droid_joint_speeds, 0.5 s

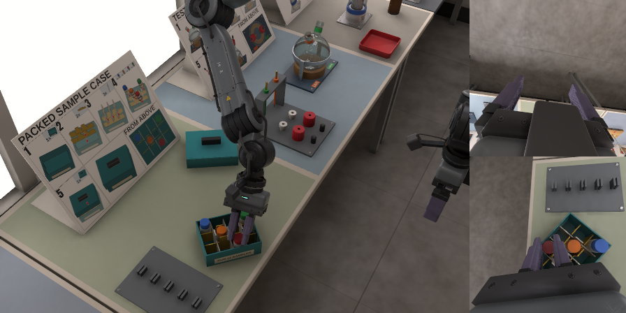R joints -1 55 -38 93 -10 -41 -97, 447 -428 73, 53 -18 -83, -32 -95 0, 24. L joints 20 -8 -34 93 11 -114 84, 463 -9 261, 0 -1 -100, 86 -51 1, 94. Torso joints 613. Base. Camera 1167 -409 1112, -69 -3 -73, -4 100 0

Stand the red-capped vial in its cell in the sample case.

[0.00, -0.01, -0.01, -0.02, 0.02, 0.01, -0.01, 0.59, 0.00, 0.00, 0.00, 0.00, 0.00, 0.00, 0.00, 0.00, 0.000, 0.000, 0.000, 0.000]
